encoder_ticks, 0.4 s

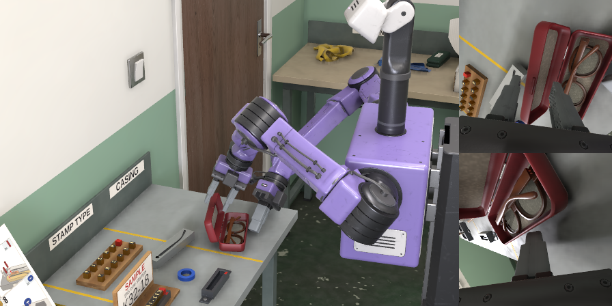R joints 97 79 50 130 91 25 46, 396 -157 20, 25 68 -69, -24 -65 -72, 0. L joints 121 -16 55 82 84 70 -8, 491 -123 104, 42 7 -91, -89 -15 -42, 42. Torso joints 732. Base. Camera -28 1593 1074, 25 -87 -42, -96 -27 -1
3152,2943,2622,3522,3088,2332,2576,0,3428,1862,2677,2982,3007,2842,1953,42,732,0,0,2048

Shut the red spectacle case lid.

3152,2944,2622,3523,3087,2332,2577,0,3375,1882,2699,2971,2983,2863,1932,42,732,0,0,2048
